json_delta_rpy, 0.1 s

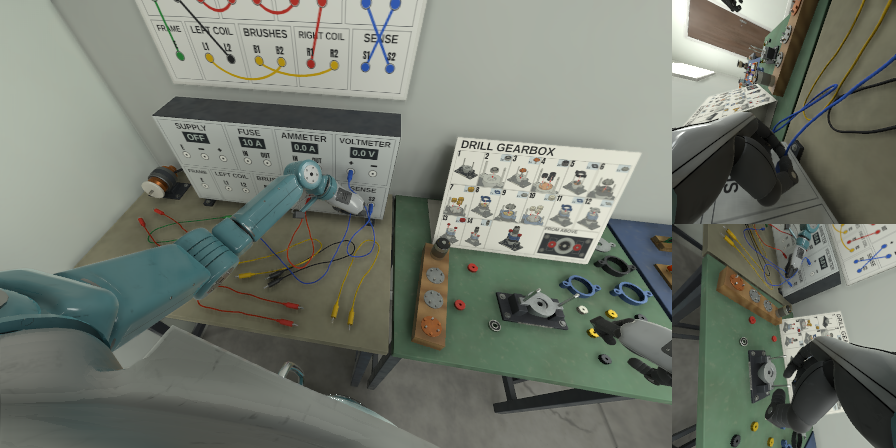R 375 -371 163, 30 -26 -92, 66 75 0, 11, tips 18 28 106, 17 66 108, 6 43 74. L 594 166 62, 48 3 -88, -8 100 0, 0, tips 20 -39 104, 19 -52 107, 7 -45 63. Base. Head 21 51. Camera 108 28 619, 59 23 -77, 36 -93 0

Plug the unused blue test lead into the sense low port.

{"left": {"position": {"x": -1.9, "y": -0.2, "z": -0.5}, "rotation": {"roll": 0.0, "pitch": 0.1, "yaw": -0.1}}}
